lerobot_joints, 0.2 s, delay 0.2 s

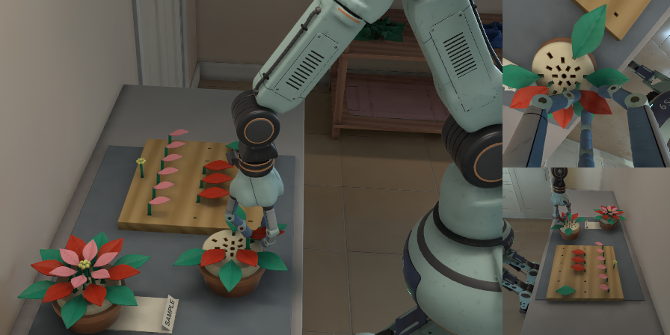R joints -10 14 123 -5 37 -170, 358 61 135, -4 -3 -100, -100 -8 4, 34, tips 0 -18 146, 25 14 148, -24 14 147. Torso joints 254. Base. Camera 318 1021 976, 5 -81 -59, -100 -7 2
{"j1.pos": -10.2, "j2.pos": 13.7, "j3.pos": 122.9, "j4.pos": -5.0, "j5.pos": 37.5, "j6.pos": -170.2, "grip.pos": 24, "thumb_x.pos": 0.0, "thumb_y.pos": -18.1, "thumb_z.pos": 146.1, "index_x.pos": 24.8, "index_y.pos": 14.5, "index_z.pos": 147.5, "middle_x.pos": -23.8, "middle_y.pos": 13.7, "middle_z.pos": 147.1, "t1.pos": 254.1, "forward.pos": 0.0, "left.pos": 0.0, "turn_left.pos": 0.0}

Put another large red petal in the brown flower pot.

{"j1.pos": -10.1, "j2.pos": 15.1, "j3.pos": 121.7, "j4.pos": -4.5, "j5.pos": 38.7, "j6.pos": -170.8, "grip.pos": 21, "thumb_x.pos": 0.0, "thumb_y.pos": -18.8, "thumb_z.pos": 147.0, "index_x.pos": 21.4, "index_y.pos": 10.7, "index_z.pos": 146.4, "middle_x.pos": -21.1, "middle_y.pos": 12.5, "middle_z.pos": 146.1, "t1.pos": 253.9, "forward.pos": -0.2, "left.pos": 0.1, "turn_left.pos": 0.0}
